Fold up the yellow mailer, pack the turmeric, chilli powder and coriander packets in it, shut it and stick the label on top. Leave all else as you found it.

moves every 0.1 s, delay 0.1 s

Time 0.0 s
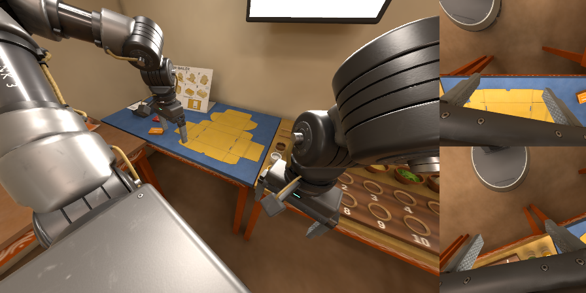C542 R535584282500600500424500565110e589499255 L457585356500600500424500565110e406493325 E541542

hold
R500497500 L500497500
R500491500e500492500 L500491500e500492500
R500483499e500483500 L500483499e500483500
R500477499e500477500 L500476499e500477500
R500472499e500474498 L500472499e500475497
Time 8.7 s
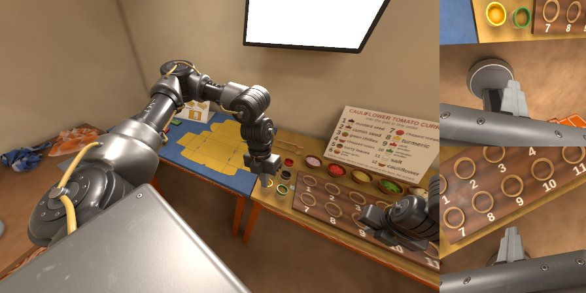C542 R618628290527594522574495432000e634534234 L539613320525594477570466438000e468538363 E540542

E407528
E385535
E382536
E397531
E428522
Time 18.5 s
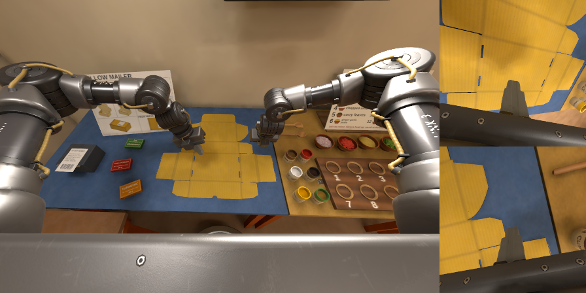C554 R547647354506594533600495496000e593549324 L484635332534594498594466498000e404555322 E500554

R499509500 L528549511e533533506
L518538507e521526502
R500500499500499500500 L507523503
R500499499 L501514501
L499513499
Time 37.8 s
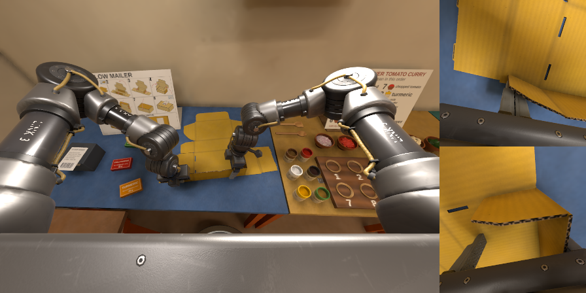C554 R511653327480598496513498401099e579556328 L459651311505599515599493512000e411553325 E500554

L522497531492501492500
R501509499 L529492525490501496500
L533490516489500500500
L534489506491500505500
L532490498494500509500
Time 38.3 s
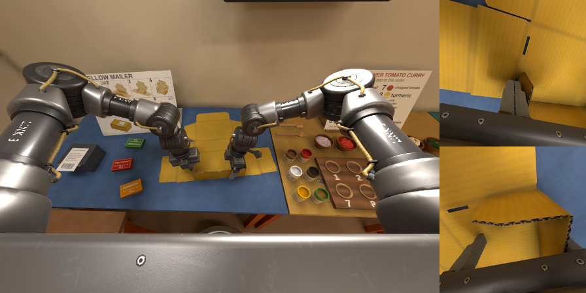C554 R511654327480598496513499401099e579556328 L471649322513599499598488513000e406551324 E500554

L529491490499500510500
L523495485502500508500
L516498483503500505500
L510500484502500502500
L505501490
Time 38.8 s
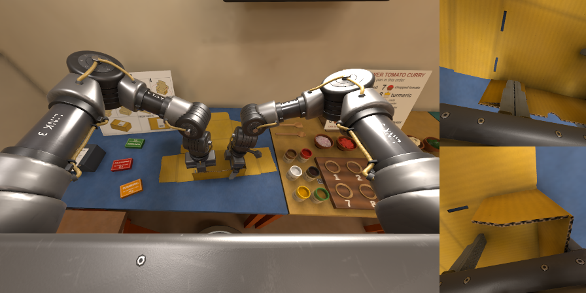C554 R511654327479598496513499401100e579556328 L482645316499600499599501513000e430547328 E500554

L502502494
hold
hold
L494488506499499500500e493487499
L486473515499498500500e483473497
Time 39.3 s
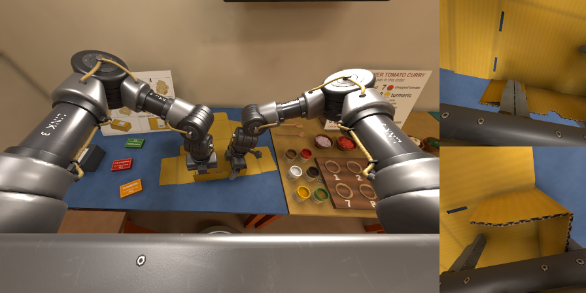C554 R511654326479598496514499401099e579556328 L483643315499600500599501513000e431546328 E500554

L479461523502498500500e474463495
L475463525504499501500
L466477533508500503500
L457493541511500504500
L451502545513500504500
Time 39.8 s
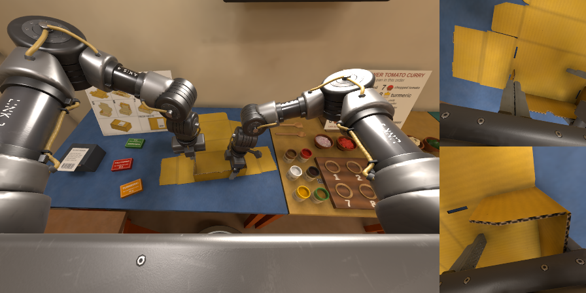C554 R511654327479598496513499401099e579556328 L470629327496600509599502515000e420532326 E500554

L451504546514500504500
L455509542514500504500e472504493
L461517537513499504500
L472529527508499503500
L485539517503500501500
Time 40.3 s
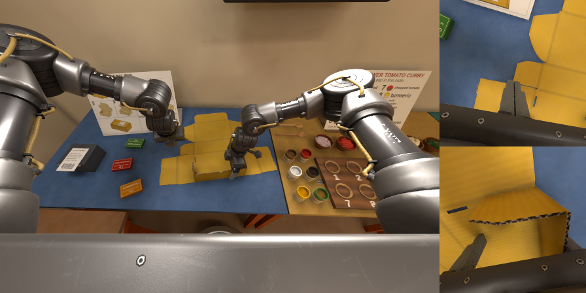C554 R511654327480598496513499401099e579556328 L447634347490594531598505517000e405534322 E500554

L494545508
L500546503
L504536501
L506523502
L507511502
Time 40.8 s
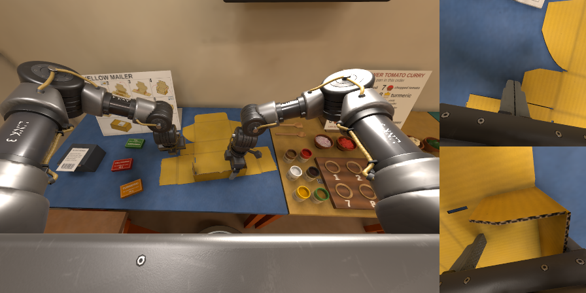C554 R511654326480598496513499401099e579556328 L446653350489594532598506517000e404550323 E500554

L507504502e509499503
L506500502e506498502
L504498502e503496501
L504494502
L505491502
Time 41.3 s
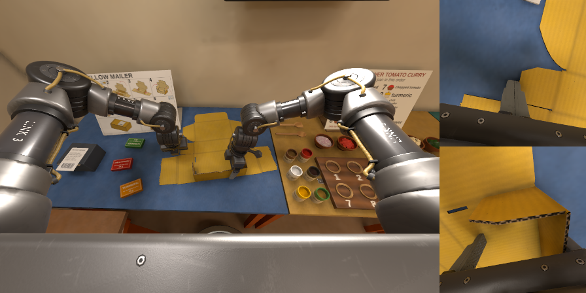C554 R511654326480598496513498401099e579556328 L447653350489594532598506517000e407551324 E500554

L506489502
L507488502
L509486502
L512485503
L514486503
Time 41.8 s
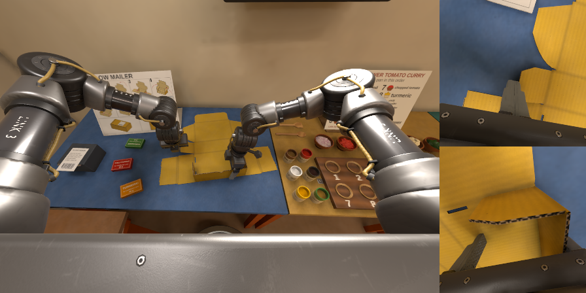C554 R511654327480598496513498401099e579556328 L449647351488594532598506517000e408547324 E500554

L517487503
L520490504
L523493504
L526498505
L526502505
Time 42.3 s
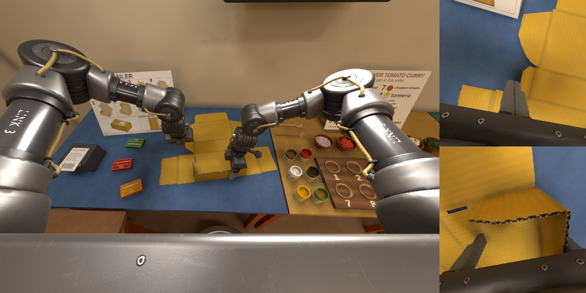C554 R511654327480598496513499401099e579556328 L457640352489594533598506517000e414542326 E500554

L523502505
L522502505
L524507505
L526514505
L524521505
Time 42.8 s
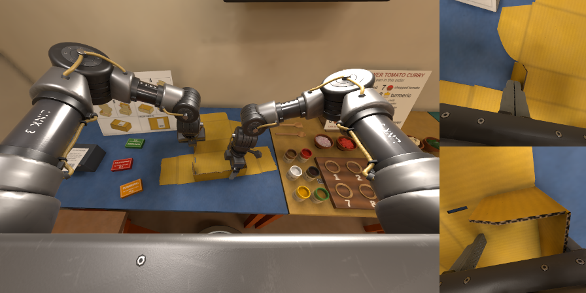C554 R511654327480598496513499401099e579556328 L469642353489594532598506517000e425543328 E500554

L520523505499501498500e518514502
L512521503492502488500e481514499
L506516502484503476500e447518494
L500513502480504470500e431521488
R499507499 L499510502482505470500
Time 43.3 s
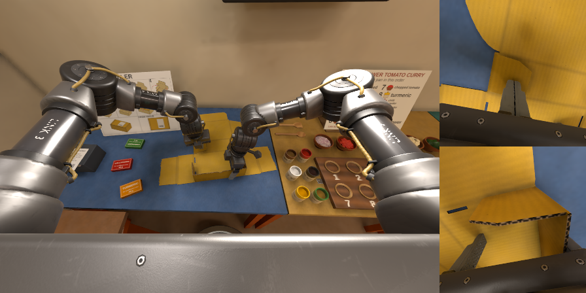C554 R510654327479598496513499401099e578556328 L476651354510598518598487515000e422552327 E500554

R490498494499499501500 L500509502489503480500
R479488489502499502500 L501509502
R462488489501499503500 L500509501499501498500
R452494493499499504500
R457503499495499503500 L500509501500500500500
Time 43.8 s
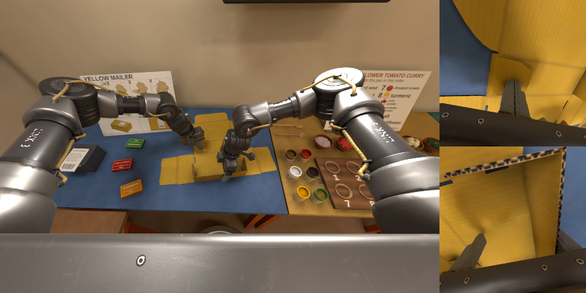C554 R500651323477597498514501401100e573556329 L476654354533594504593466514000e406559324 E500554

R470506504494499501500
R486513505495499500500 L500509501
R495518503 L500505501
R500514502 L498485501
L496462501
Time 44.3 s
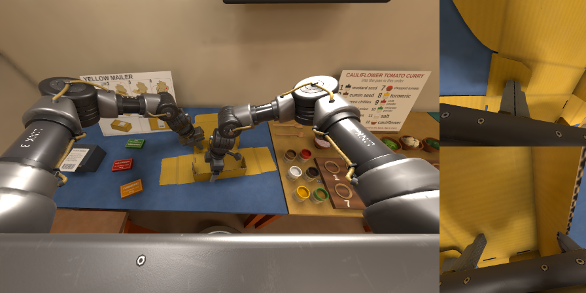C554 R489654323475597493515496401099e561561329 L476653354533594505593467514000e406559324 E500554

R501511501 L492445504
L489447505
L493465505
L497487503
hold
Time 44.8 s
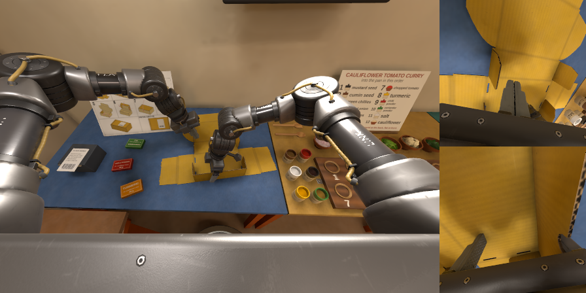C554 R489655323475597494515498401099e562561329 L473632355533594505593466514000e401545322 E500554

L500501503
hold
hold
hold
L497502503496486501540e501498500
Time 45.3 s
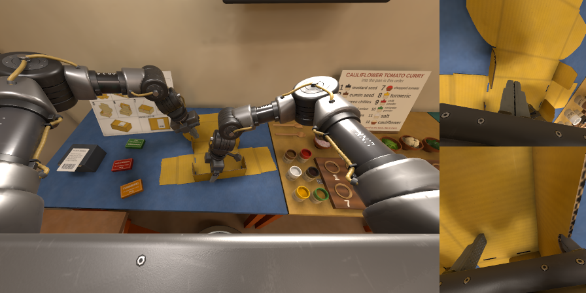C554 R489655323475597494515498401098e562561328 L473631355533594505593467514000e401545322 E500554

Re497503500 L495503503493472503540
L494502503491464503540
L493502504492464503540
L492503503492464504540
L493503503491465504540
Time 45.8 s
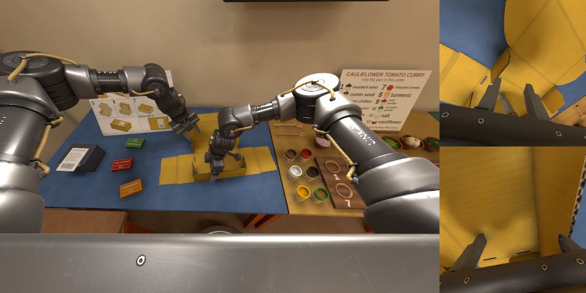C554 R489654323475597495515498401098e561559329 L471631356525596509575475561048e402544322 E500554

L494503503491465504530
L494503502491464503500
L494502502491464503500e510500503
L493502502491464504500
L493502502492465504500e512496503
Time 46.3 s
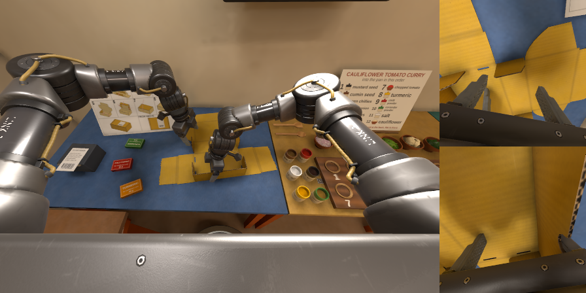C554 R489654323475597495515498401098e562559329 L467631356513599505517492598086e407546324 E500554

L494505501492467503500e510495503
L496516501495478502500e509502502
L498529501
L499538501
L500534501
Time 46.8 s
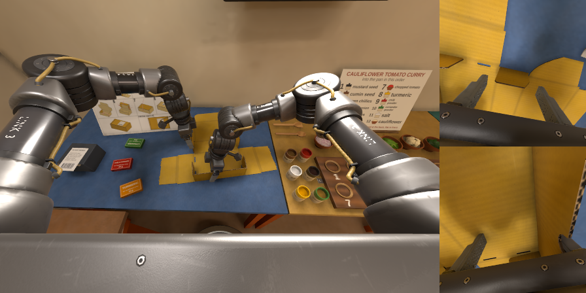C554 R489653323475597495515499401099e561559329 L466638355509600502485499599086e411547325 E500554

L500522495
L501505490
L501492488499500500500
L501486487497500500500
L502484483
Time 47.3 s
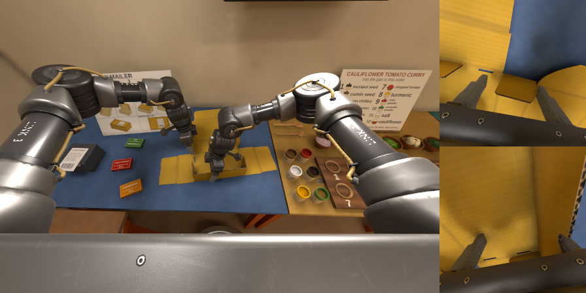C554 R489653323475597495515498401098e562559329 L466643351509600502485499599087e410552325 E500554

L503485478496501499500
L504488471494501499500
L504492468493501499500
L504498468e496498499
Re499506499 L503504470e500495500
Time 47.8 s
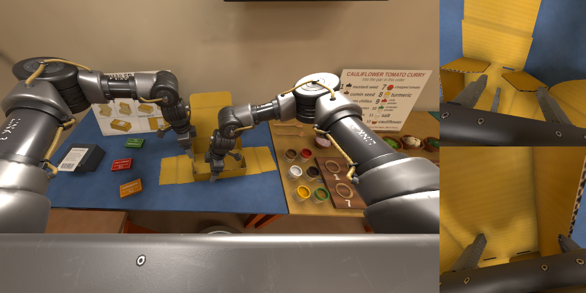C554 R489653323475597494515498401098e562559329 L468635340510599498486504599087e406548324 E500554

L503509474498500500500e503494500
L502512480499500501500
L500513488
L500513494498500500500
L499514497498500500500
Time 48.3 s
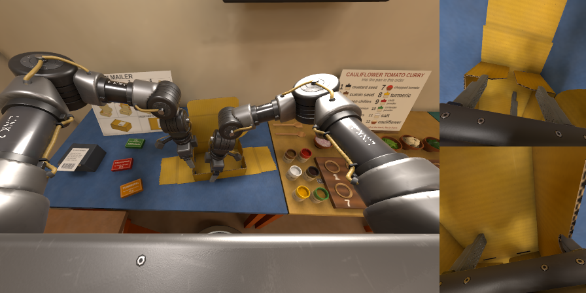C554 R489654324475597495515499401099e561560329 L470636330509600500486501599085e407546325 E500554

L499515499498500500500
L498514501
hold
hold
R506484492496500499460
R512459484496500500460
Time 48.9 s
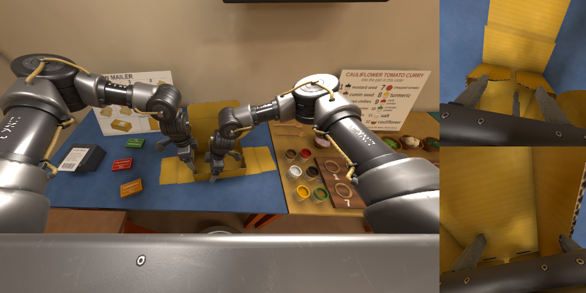C554 R489654324475597495515499401099e561560329 L470637329510600502486500599084e407547325 E500554

R521443486497500500460e527456502
R529447493498498499460
R531460500502490497463
R529478505506480495500
R526491509510471493500
